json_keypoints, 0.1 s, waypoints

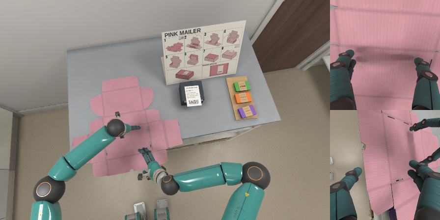R 401 -70 913, 49 44 -75, 86 -7 51, 103, tips 0 -61 146, 12 60 146, -12 59 147. L 576 7 890, 17 2 -99, 2 -100 -2, 126, tips 0 75 145, 12 -74 147, -12 -74 147. Base. Camera 341 -154 1852, 30 -7 -95, -18 -98 1
{"right": {"points": [342.9, -122.1, 1003.2, 348.8, -65.1, 881.1, 454.1, -74.0, 944.1], "thumb": [0.0, -60.6, 145.7], "index": [11.5, 59.7, 146.2], "middle": [-11.5, 59.4, 146.7]}, "left": {"points": [556.1, 4.1, 1008.0, 578.0, -66.3, 888.4, 575.0, 79.7, 891.1], "thumb": [0.0, 75.1, 145.5], "index": [11.5, -74.1, 146.5], "middle": [-11.5, -73.8, 146.6]}, "base": [0.0, 0.0, 0.000]}

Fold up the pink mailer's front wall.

{"right": {"points": [343.1, -123.1, 987.9, 349.3, -66.0, 866.0, 454.2, -74.9, 928.8], "thumb": [0.0, -60.1, 145.5], "index": [11.5, 59.8, 146.2], "middle": [-11.5, 59.9, 146.2]}, "left": {"points": [554.7, 4.0, 1000.6, 578.0, -66.7, 881.4, 574.4, 79.4, 883.7], "thumb": [0.0, 75.1, 145.4], "middle": [-11.5, -73.9, 146.5]}, "base": [-0.3, 0.0, 0.000]}
